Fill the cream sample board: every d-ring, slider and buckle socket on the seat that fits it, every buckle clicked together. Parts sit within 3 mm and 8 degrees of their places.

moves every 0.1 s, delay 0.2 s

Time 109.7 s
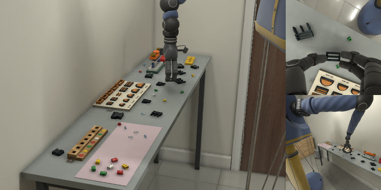C520 R533665755499600500508500400034t500470659i515527660m485527660e606507792

R450495475501508502500
R444498473501510503500
R443499471501511503500
R442498471501510503500e449514485
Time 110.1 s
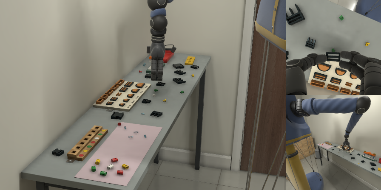C520 R514663747497600501497501400034t500470659i515527660m485527660e594510790

R443498472501510503500e450513483
R445499472500510504500e454512482
R453505475500509503500
R463510481501507502500
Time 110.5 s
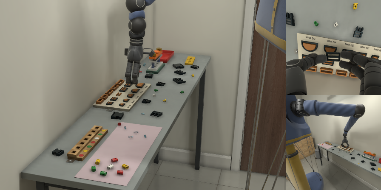C520 R488663734493600502480501402034t500470659i515527660m485527660e573517784

R479512489501504502500
R492510495
R500504499
hold
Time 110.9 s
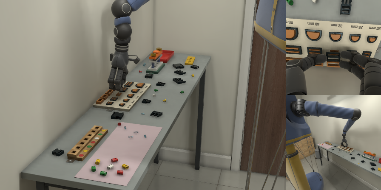C520 R474668727491600504472501404034t500470659i515527660m485527660e558522776

hold
hold
R501501498499500501500
R501504498
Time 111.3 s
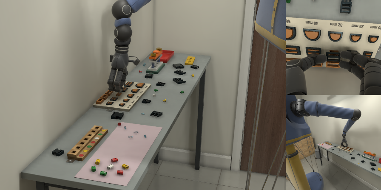C520 R474668727490599503472501404034t500470659i515527660m485527660e557523776

R502505499499500501500
R501505498499500502500
R501504498
R501504498
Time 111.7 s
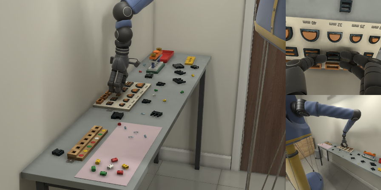C520 R474671727489599502472499404034t500470659i515527660m485527660e558524776

R501504499
R502503499
hold
R501499499
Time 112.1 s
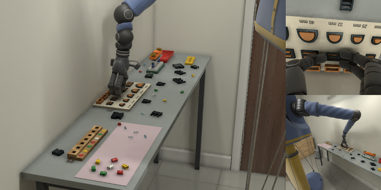C520 R474673727488599502472498404034t500470659i515527660m485527660e558525776

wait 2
Rt500505498i500496499m500496499
Rt500502499i500499499m500499499
Rt500499500i500501500m500501500
Rt500497500i500502500m500502500
Rt500496500i500504500m500504500
Ri500504500m500504500
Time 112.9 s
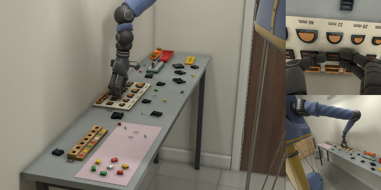C520 R474674727488599502472498404035t500470659i515528660m485528660e558525776

hold
hold
R501497499
R501492500
R502486501500501500500
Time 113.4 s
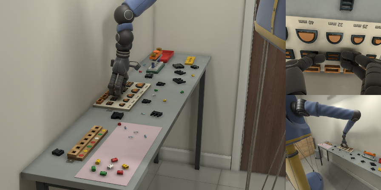C520 R474674727488599502472498404042t500467659i515532660m485532660e558525776

R505477509499505499500
R510472519498511499500t500501500i500499500m500499500
R518479534498520499500e525486513
R523490546497527498500e528488513
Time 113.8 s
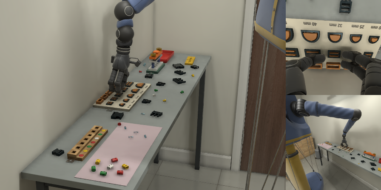C520 R475668728488599501469498405043t500467659i515532660m485532660e561523778

R525496552497530498500e531490513
R527499554497531498500
R527499555498532498500
R528498556498533497500
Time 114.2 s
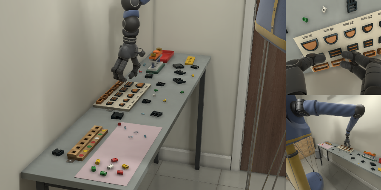C520 R484663747491600501436495424041t500468659i515531660m485531660e574517784

R527498555498532497500
R527498555499532498500
R528498554499532498500
R526498553499531498500
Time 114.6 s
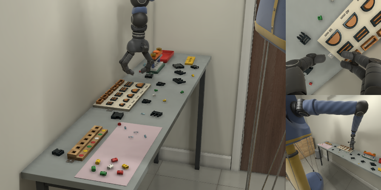C520 R496663773496600500407496465041t500468659i515531660m485531660e587513788

R523500546500527498500
R518501536501521498500
R512504521501513499500
R505506508500506499500
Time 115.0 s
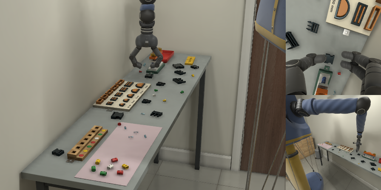C520 R507663796498600499401499511041t500468659i515531660m485531660e595511790

R502504502
hold
hold
hold
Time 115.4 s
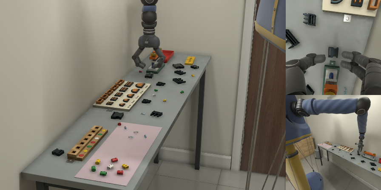C520 R509666803500600499403501523041t500468659i515531660m485531660e595512790

R502500499
R501504499
R501511500501500501500
R501516500
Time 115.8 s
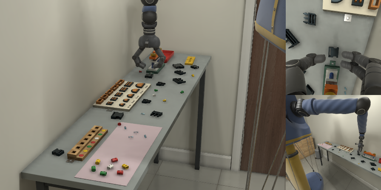C520 R510666803500600499403500523041t500468659i515531660m485531660e595512790

R501516500e485509497
R501515499501500500500
R500509499
R502505499
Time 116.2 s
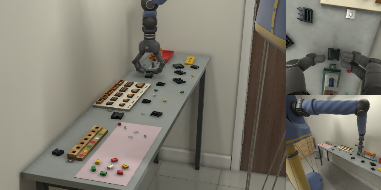C520 R510674803500600500403500523041t500468659i515531660m485531660e591514789

hold
R501499499
Rt500505500i500496500m500495500
Ri500495500
